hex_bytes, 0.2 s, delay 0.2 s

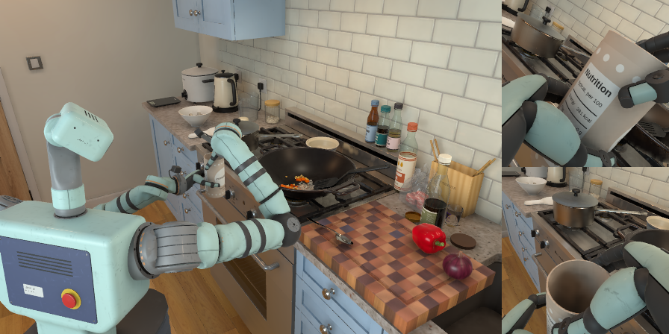R -133 517 1112, -53 80 29, 48 0 88, 57, tips 13 3 105, 18 72 105, 3 73 105. L -126 582 1111, 98 21 -3, -3 -1 -100, 52, tips 12 -7 104, 18 -71 105, 4 -72 105. Camera 721, -1 44 90, 100 3 0

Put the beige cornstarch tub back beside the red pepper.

8008008008008008007A98008008008008008008008008008008008008008008005E48008A88008007998008007B2800
